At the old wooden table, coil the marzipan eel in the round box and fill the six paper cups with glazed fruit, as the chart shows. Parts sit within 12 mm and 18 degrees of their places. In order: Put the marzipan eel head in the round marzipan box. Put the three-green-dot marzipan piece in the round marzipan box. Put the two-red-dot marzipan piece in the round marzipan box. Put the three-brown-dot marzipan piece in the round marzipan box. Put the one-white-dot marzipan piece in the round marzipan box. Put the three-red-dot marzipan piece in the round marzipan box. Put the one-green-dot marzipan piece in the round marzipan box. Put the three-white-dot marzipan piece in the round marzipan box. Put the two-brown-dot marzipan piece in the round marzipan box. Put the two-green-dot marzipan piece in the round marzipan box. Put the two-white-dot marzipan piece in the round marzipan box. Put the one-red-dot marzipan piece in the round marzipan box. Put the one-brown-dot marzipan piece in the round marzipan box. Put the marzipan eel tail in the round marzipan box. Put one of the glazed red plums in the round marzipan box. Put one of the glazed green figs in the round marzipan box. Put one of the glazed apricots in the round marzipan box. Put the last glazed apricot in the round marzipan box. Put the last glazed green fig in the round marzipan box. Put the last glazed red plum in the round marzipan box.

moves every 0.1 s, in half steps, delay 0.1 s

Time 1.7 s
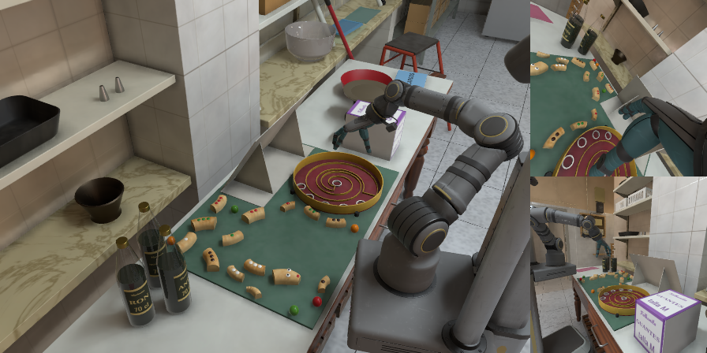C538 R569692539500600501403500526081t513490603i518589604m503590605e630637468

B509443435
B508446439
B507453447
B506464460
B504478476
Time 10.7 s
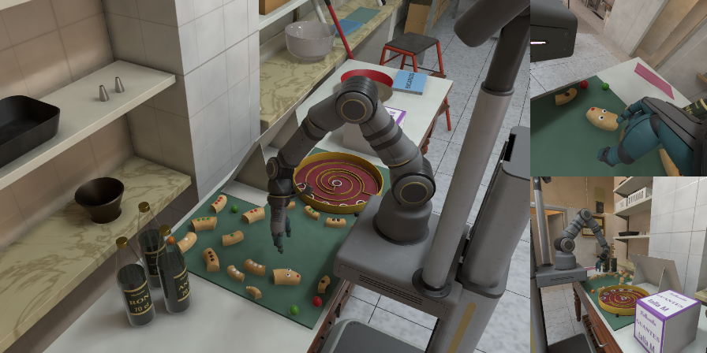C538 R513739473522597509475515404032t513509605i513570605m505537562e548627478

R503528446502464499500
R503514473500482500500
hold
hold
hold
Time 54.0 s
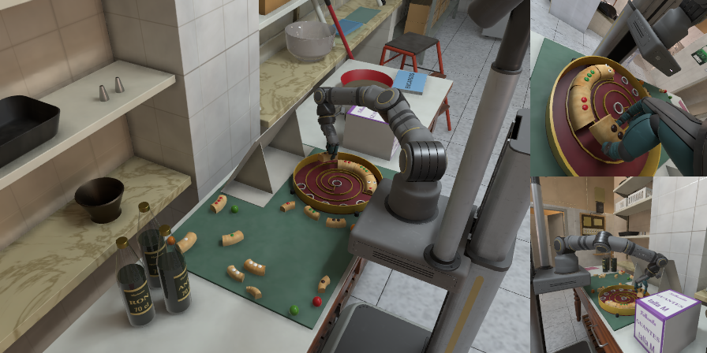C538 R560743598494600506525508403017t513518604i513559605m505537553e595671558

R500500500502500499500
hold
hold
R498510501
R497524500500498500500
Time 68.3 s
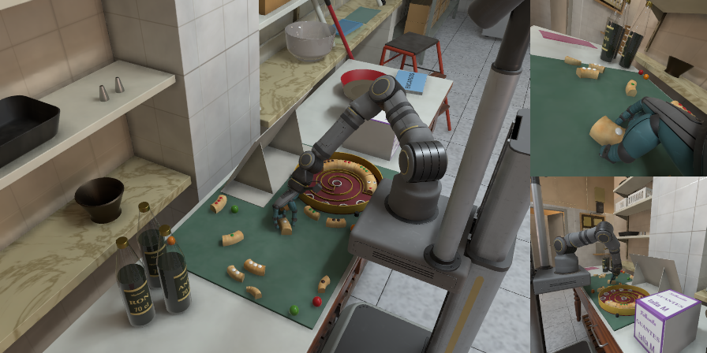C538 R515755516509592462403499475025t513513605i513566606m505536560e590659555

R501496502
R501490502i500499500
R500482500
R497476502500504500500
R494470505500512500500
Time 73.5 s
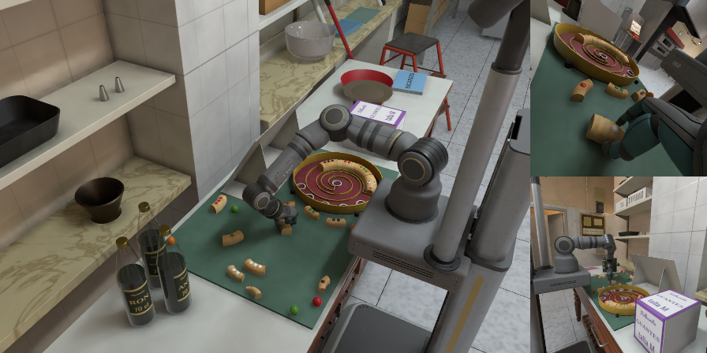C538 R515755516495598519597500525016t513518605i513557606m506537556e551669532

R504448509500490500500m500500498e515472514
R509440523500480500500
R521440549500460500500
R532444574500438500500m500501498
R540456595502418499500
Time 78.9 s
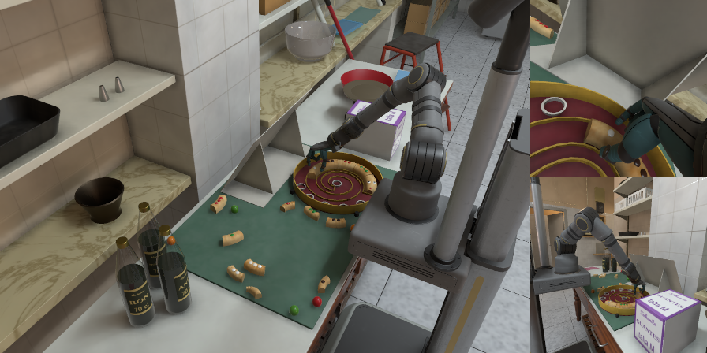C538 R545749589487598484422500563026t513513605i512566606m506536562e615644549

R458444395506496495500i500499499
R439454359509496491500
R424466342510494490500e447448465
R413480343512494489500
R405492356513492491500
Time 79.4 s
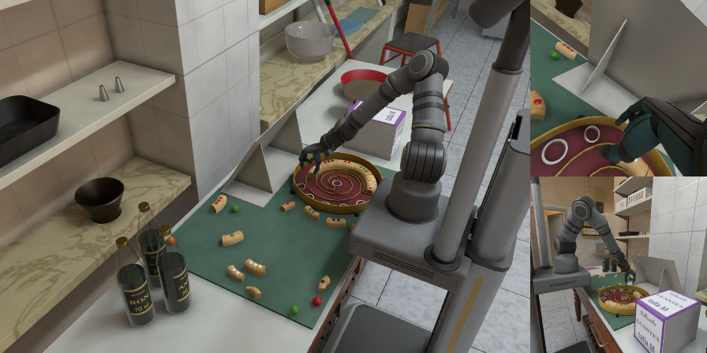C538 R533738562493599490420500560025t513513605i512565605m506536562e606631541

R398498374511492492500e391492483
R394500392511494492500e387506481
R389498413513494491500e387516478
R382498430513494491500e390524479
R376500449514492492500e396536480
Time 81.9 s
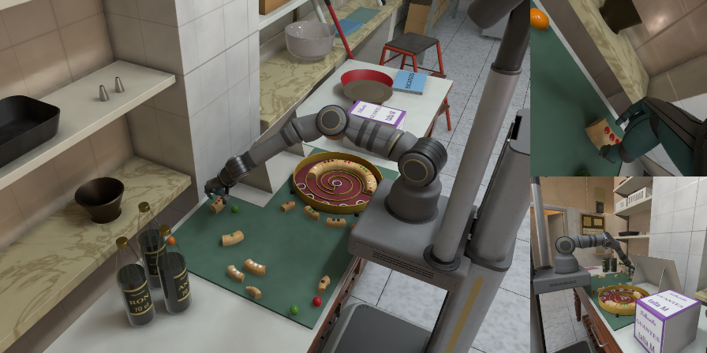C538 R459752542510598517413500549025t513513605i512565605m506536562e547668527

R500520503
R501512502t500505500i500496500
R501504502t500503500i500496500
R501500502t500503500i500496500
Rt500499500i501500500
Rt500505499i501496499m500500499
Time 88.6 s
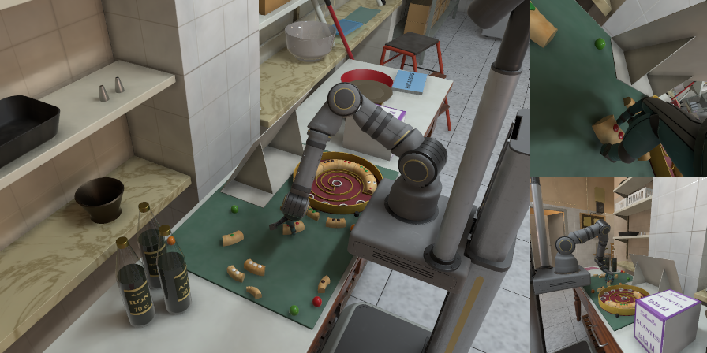C538 R520755513520598504475501597022t513515604i513563605m506537555e552647523

R500496500i500501500m500500505
R500490500
R501482502
R501474502500500503500m500500501
R501468502498502507500
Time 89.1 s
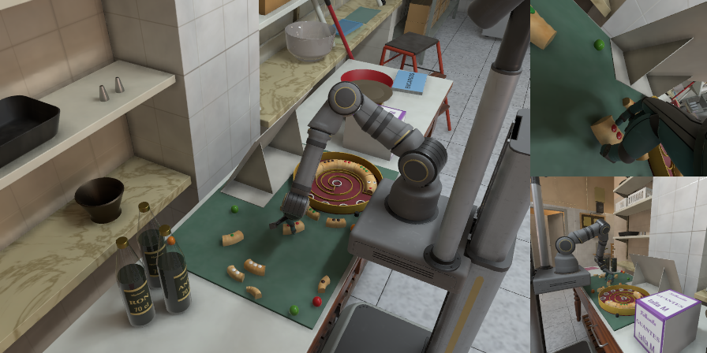C538 R520753513520598504475501597023t513515604i513564605m506536561e553645523

R503464500493502515500t500499500i500501500e531466512
R505464504487504527500
R506470505484504539500
R506478505480504544500
R507488502482502540500
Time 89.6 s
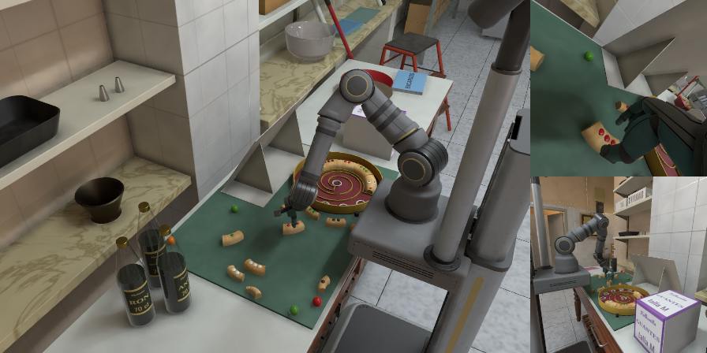C538 R520746514501600497477504597024t513514604i513565605m506536562e563635525

R504494502485502531500
R503498500491502519500
hold
hold
hold
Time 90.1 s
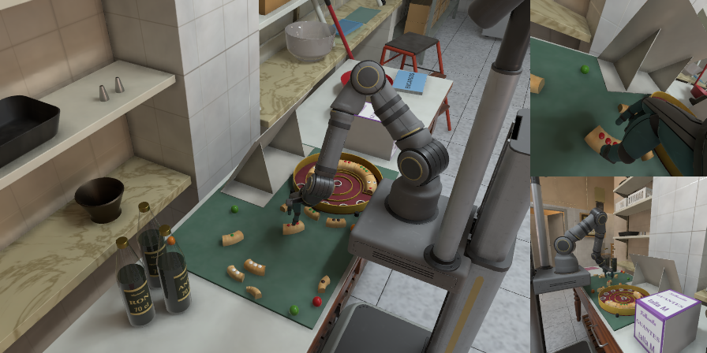C538 R520745513482598488477507597024t513514604i513565605m506536562e566633527

R501510502500498500500
R500520503500496500500
R501532504498494501500
R500536503
R501538502
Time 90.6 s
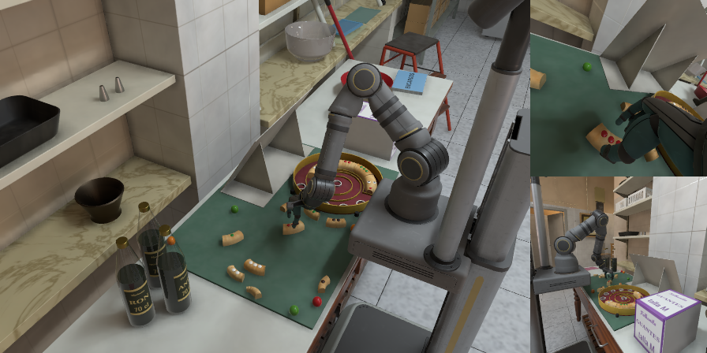C538 R520750514482598487475508596024t513514604i513565605m506536562e564637528

R501534502t500503500i500498500
R501526502t500505500i500495500
R500516503
Rt500504500i500495500
Rt500501500i500495500
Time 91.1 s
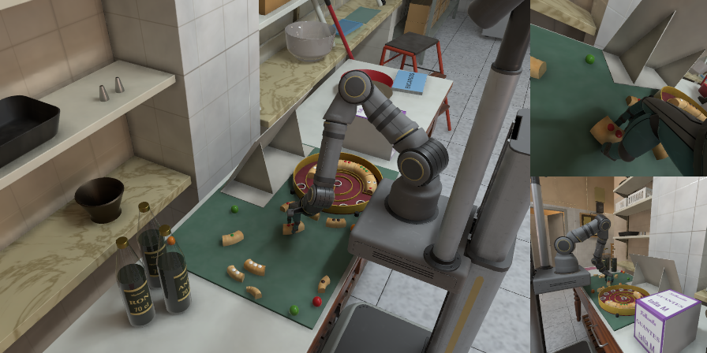C538 R520755514482598487475508596018t513518604i513560605m506536562e561641529

R500500500t500499500i500498500
Rt500504499i500496499
Rt501510498i501492498m500500498
Rt501514497i502488497m500500497
hold
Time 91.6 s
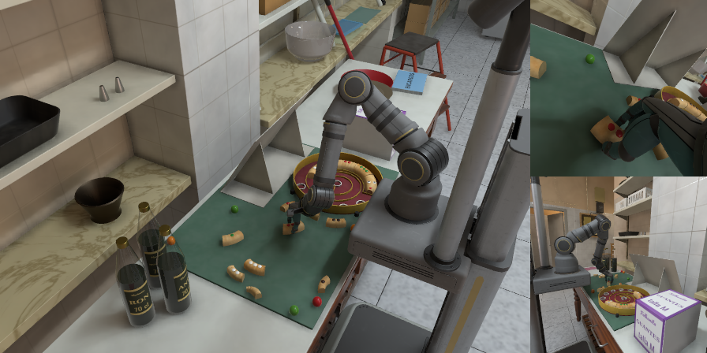C538 R520755514482598487475508596015t513520604i513558605m506536560e560642529

Rt501513497i502488497m500500497
R498496501i501487497
R500490500m500500497e508494504
R500476500
R502462503
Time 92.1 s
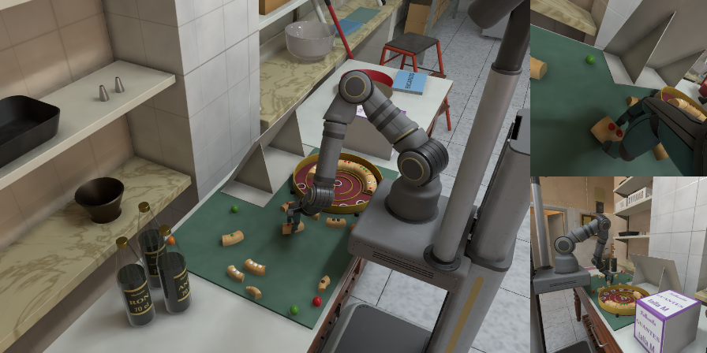C538 R520754514482598487474508596014t513520604i513558605m506536556e561641529

R504448512499508498500i502488497m500500498
R509440526499520498500
R518440551500544500500
R529444578500566500500m500501498e548462497
R537456602502586499500e541478509
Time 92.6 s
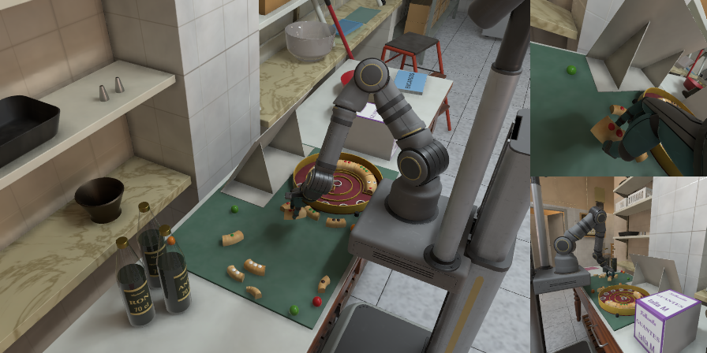C538 R523741522480598492498508600014t513520604i513558605m506537554e571630527

R542470618500598500500
R544486624500604500500
R545500626502606499500
R544512624502608499500
R543518623502606499500
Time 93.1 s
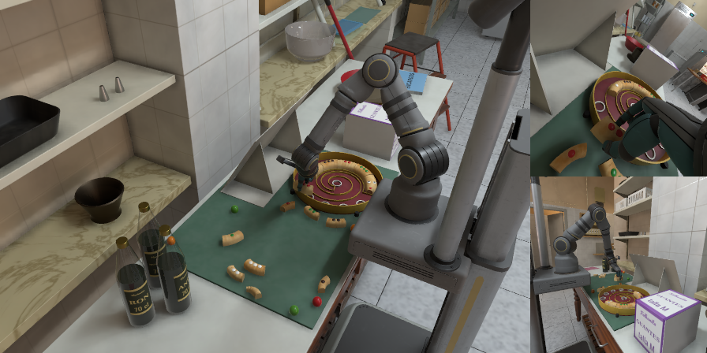C538 R532739550480598509570508571015t513520604i513558605m506537553e576632533

R542520618500600500500
R538520606500590500500e503558552
R530518582500568500500
R520514555502546499500
R511506529502524499500
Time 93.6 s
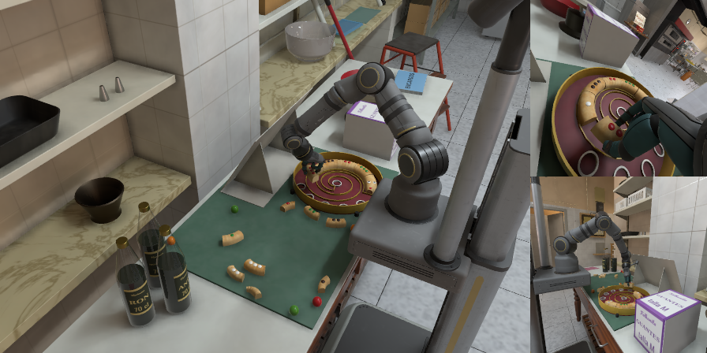C538 R540743572490598518599508515015t513520604i513558605m506537553e576643543

R503502510
hold
hold
hold
hold
R500512500501498502500
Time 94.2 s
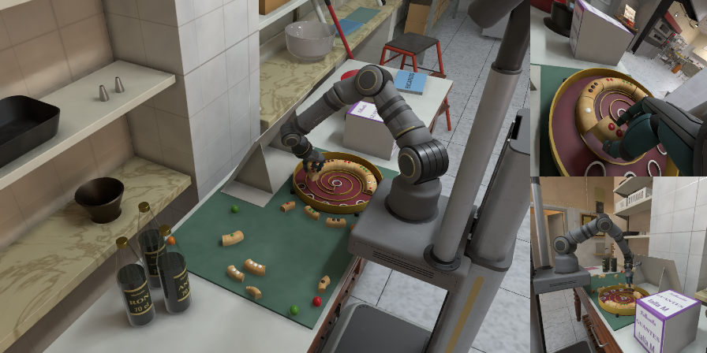C538 R541743573491598519599507511015t513520604i513558605m506537553e576644544

R502526499501496502500
R502538499
R501540502500500500500
R501536504500504500500
R501528504500506500500
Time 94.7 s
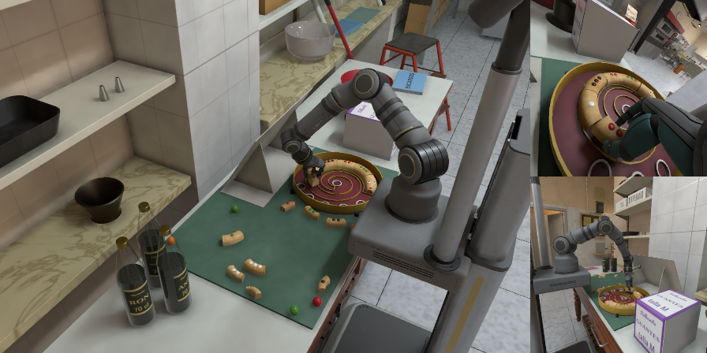C538 R541751573490598520599508511015t513520604i513558605m506537553e574649545

R501520504500506500500
R499512506500506500500
R500506503
hold
R500500500
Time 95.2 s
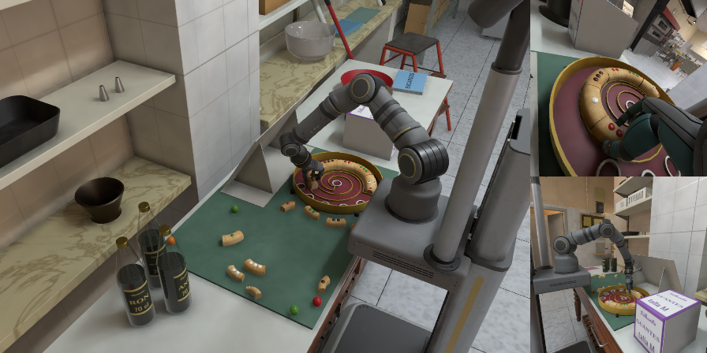C538 R541754574491598520599507508015t513520604i513558605m506537553e573651546

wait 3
Rt501509498i501491498
Rt500503499i500497499
Rt500499500i500501500
Rt500499500i500501500
Rt500498500i500501500
Rt500498500i500502500
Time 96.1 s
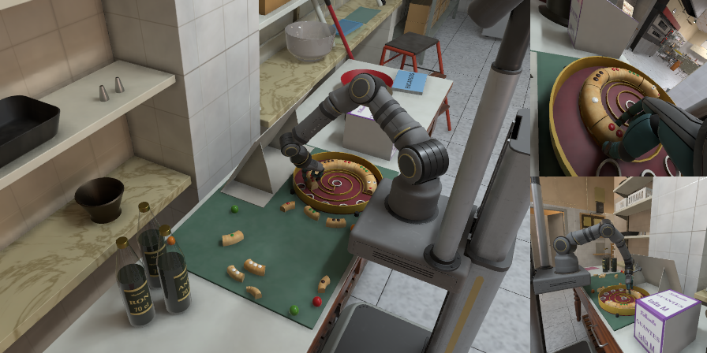C538 R541754574491598520599508508018t513518604i513560605m506537553e573651546

Rt500496500i500504500
Rt500498500
Rt500498500i500503500m500499504
Rm500499506
Rm500500507
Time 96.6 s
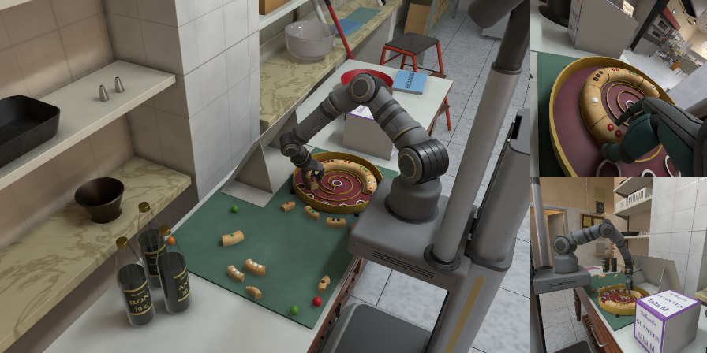C538 R541754574491598520599508508023t512515604i513564605m506537555e573651546

R500496500m499500505
R500492500m499500504
R501478502
R500466500
R499452488500494500500
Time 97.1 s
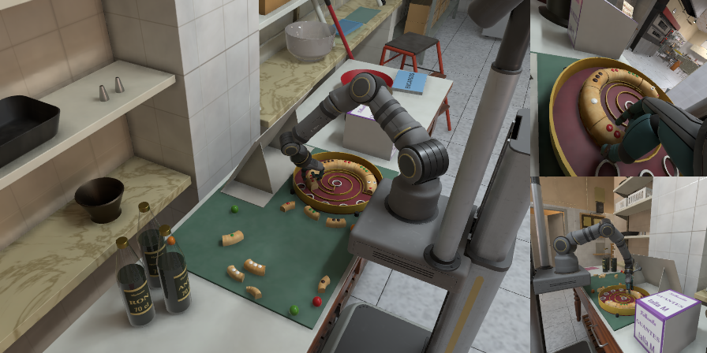C538 R541752574491598520599508508023t512515604i513565605m505536562e574649546

R493446470500484500500
R484444440500464500500
R474450410500448497500
R458460385502432496500
R447472373501422494500
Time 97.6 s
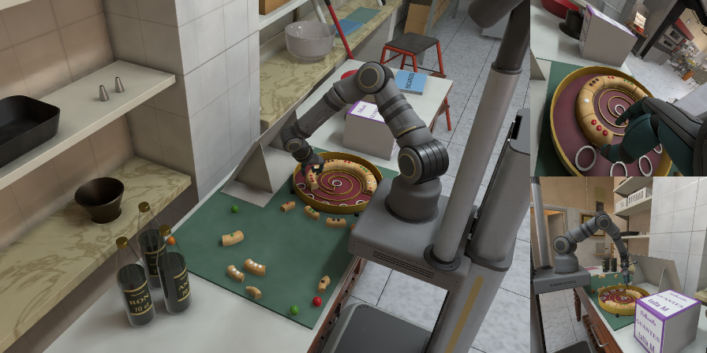C538 R537740562487597518595507531023t512515604i513565605m505536562e574637537

R433486371499416496500e468480456
R424494375500416497500e462496461
R411498382500416497500e454506464
R403500388503416498500e448514463
R390504394503416498500
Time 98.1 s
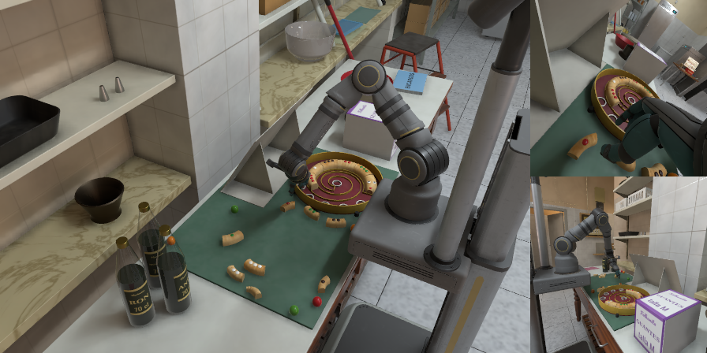C538 R520737533481598508556504583023t512515604i513565605m505536562e565635528

R381510399503416500500
R369516405503416500500
R361522411503418500500
R358526421503422500500
R364526433501428502500
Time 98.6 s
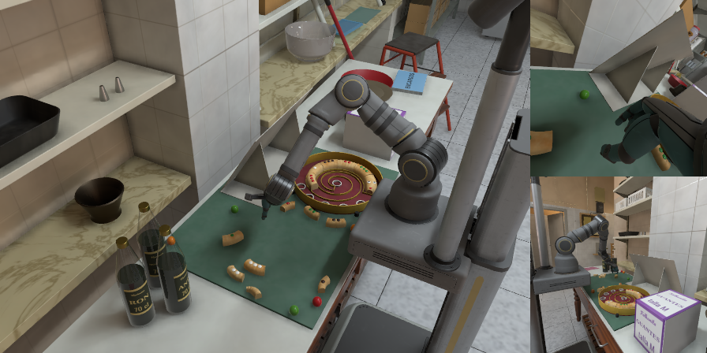C538 R492741510481598498494501600023t512515604i513565605m505536562e552645519

R391522453501444502500
R424516471500462503500
R459508488500480503500
hold
hold
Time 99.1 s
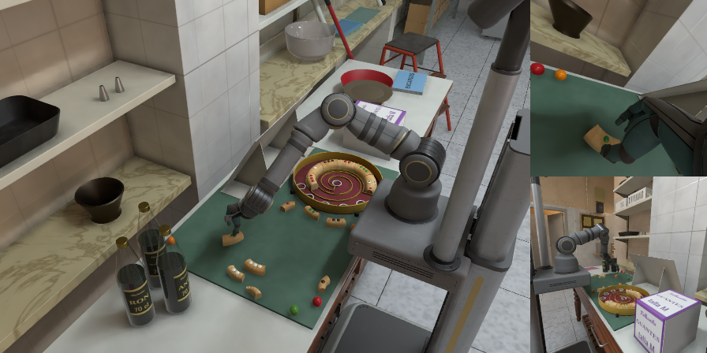C538 R473745501482598492460500592023t512515604i513565605m505536562e546652516

hold
hold
hold
hold
R501510504
R502520506
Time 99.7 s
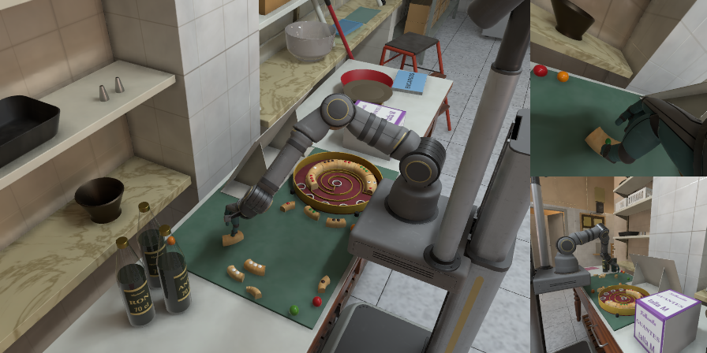C538 R472745501482598492460500592023t512515604i513565605m505536562e546652516

R500532507
R499538506
R501540504e488532501
R501534502t500502500i500497500
R501526502t500504500i500495500
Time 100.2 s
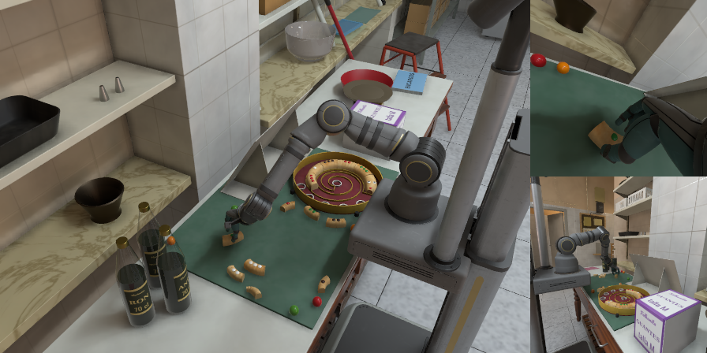C538 R472753502482598492460500592023t512515604i513564605m505536562e544658516

R501516502t500504500i500495500
R500508503t500504500i500495500
Rt500503500i500495500
Rt500503500i500495500
Rt500501500i500498499
Rt501506499i501493498m500500499
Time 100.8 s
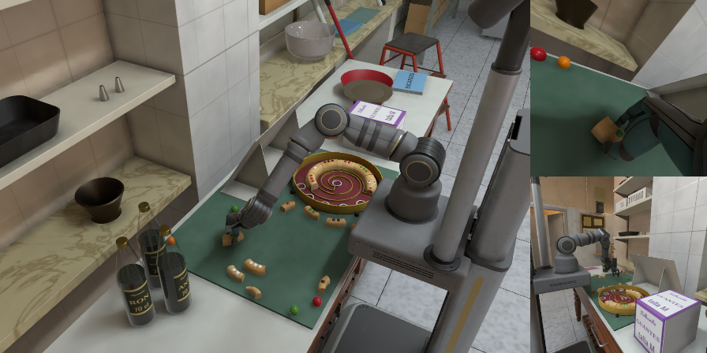C538 R472756502482598492460500592016t513519604i513558606m505536562e544659516

Rt501511498i501489497m500500497
Rt501513497i501488497
Rt501514497i501487497m500500497
R500496500m500500497
R500490500
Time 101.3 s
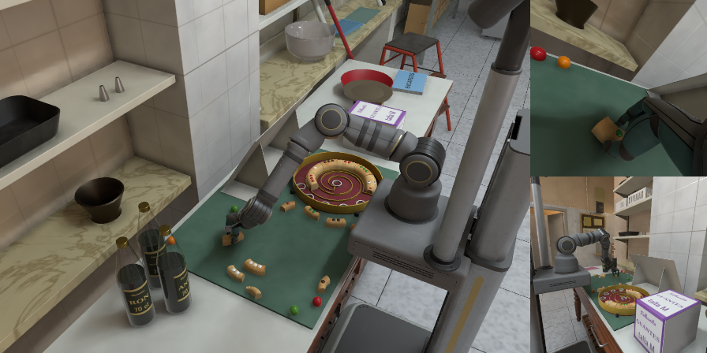C538 R472756502482598492460500592013t513521604i512556605m505536558e544659516

R501476502i502487496m500500497
R504462502500502500500
R510446507500506500500
R523440518500510500500m500500498
R547438537500520500500
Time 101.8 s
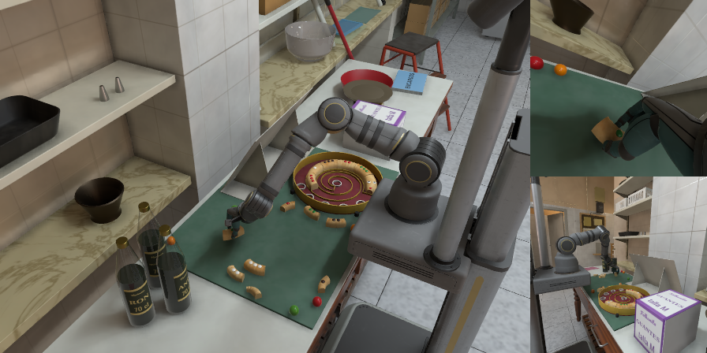C538 R474747503481598493463500593013t513520604i512556605m505536555e546653517

R575442555500532500500
R598454572500542500500m500501499
R612468582500548500500e555446534
R615484587499552498500
R618494587500552497500
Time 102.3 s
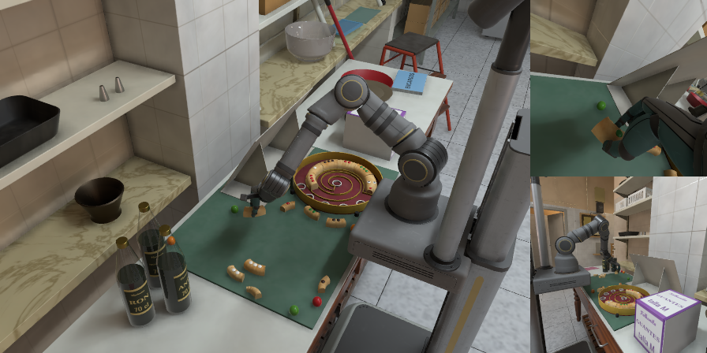C538 R495738519479598498493500600014t513520604i512556605m505537553e558639524

R618500587500554497500
R618500587500554497500
R618504587500554500500
R618508587500552500500e551480525
R619516589500552500500
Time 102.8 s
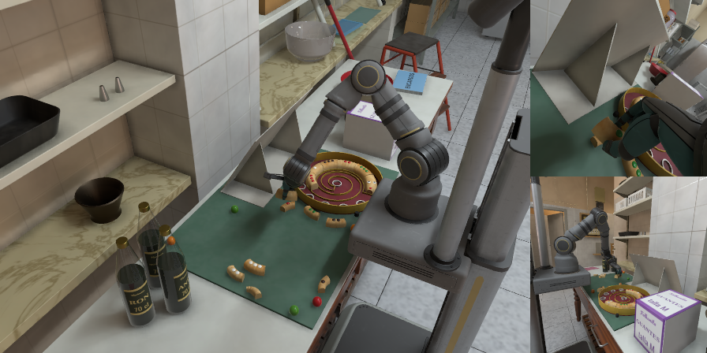C538 R521738538480598507534500594014t513520604i512556605m505537553e570632529

R617520588500552497500
R610522583500550497500
R600522573499544498500
R576518556500534500500
R550514538500524500500t500513497
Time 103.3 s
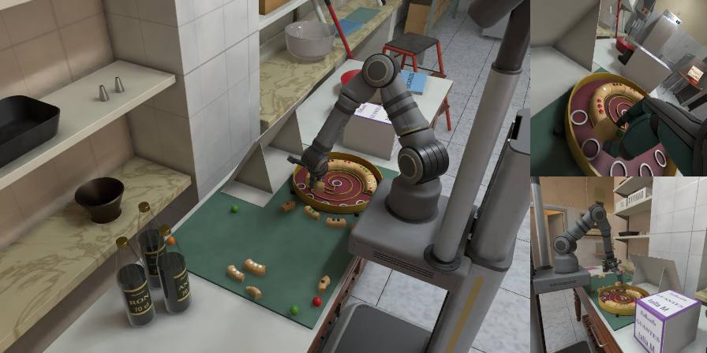C538 R545743556484598513565501576014t513520604i512556605m505537553e578631534

R527508520
hold
hold
hold
R498510501502498499500
R497524502503496498500
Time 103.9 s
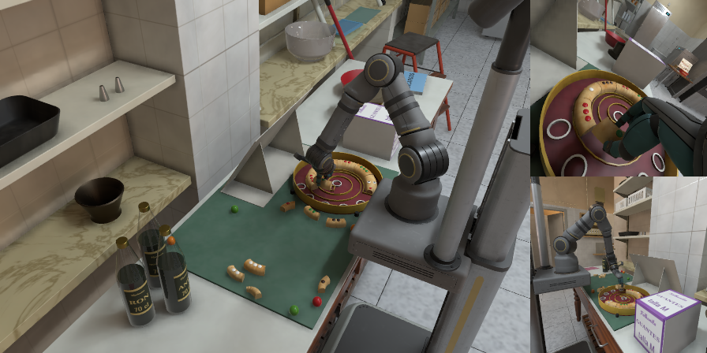C538 R548744558485598514569500573014t512520604i512556605m505537553e579632535

R495534504e484532522
R495538504
R498536504500504500500
R498530504500506500500
R497520502500506500500
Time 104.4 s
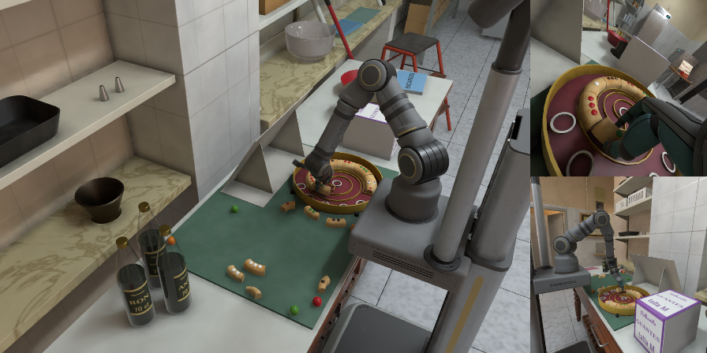C538 R548752559486598515569499573014t512520604i512556605m505537553e575639540

R495512504500506500500
hold
R500502503
hold
hold
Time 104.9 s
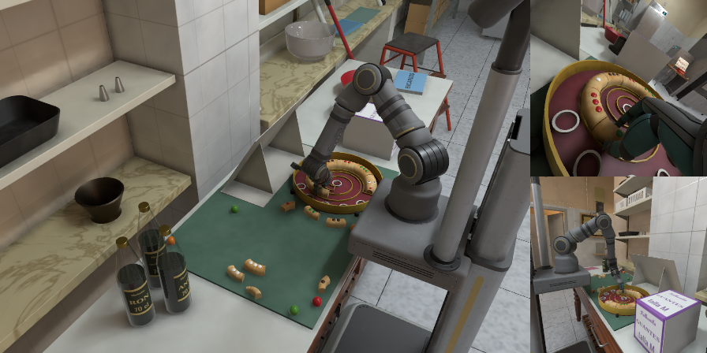C538 R547754560487598515571499570014t512520604i512556605m505537553e574641540

R500500500t500507499i501494499
Rt500501500i500499500
Rt500499500i500501500
Rt500499500i500501500
Rt500498500i500502500
Rt500498500i500502500
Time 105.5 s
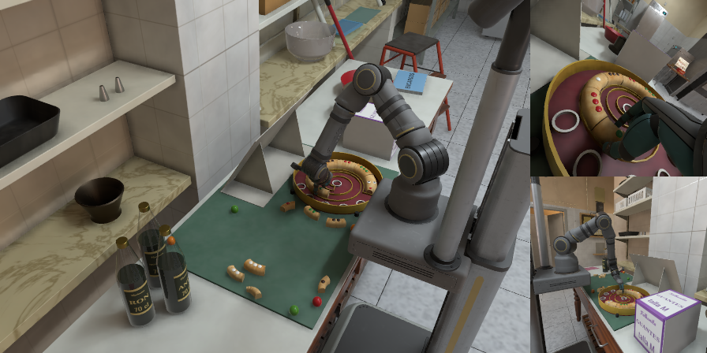C538 R547754559487598515571499570017t512518605i512558605m505537553e574641540

Rt501496500i500506500m500499503
Rt501497500i500505500m500500505
Rm500500505
Rm500500505
R500498500m500500504
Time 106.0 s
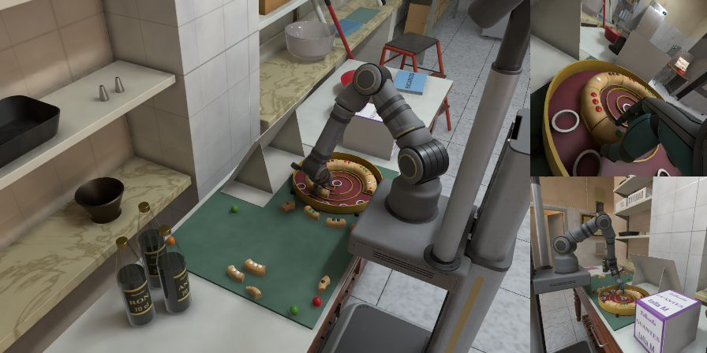C538 R547754559487598515571499570023t512515605i512564606m505537558e574641540

R500494500m500500503
R500486500
R501472502m500500501
R496458498500496500500t500501500i500499500m500500501
R487448492500488500500
